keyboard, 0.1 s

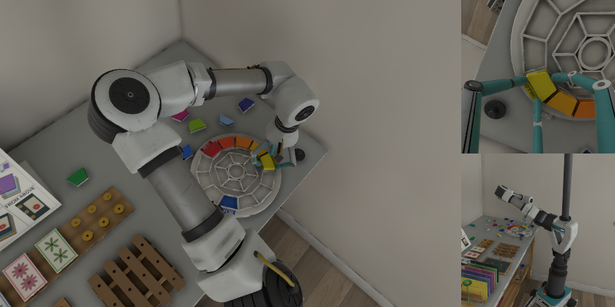R 179 787 392, 0 100 0, -73 0 68, 44, tips 0 -26 200, 29 15 200, -23 12 199. Base. Camera 818, 7 88 46, 100 -7 0

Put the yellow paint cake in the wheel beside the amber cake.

> a8 r11 w5 e4 z11 thumb 0 -6 0 index 4 2 0 middle -5 2 1
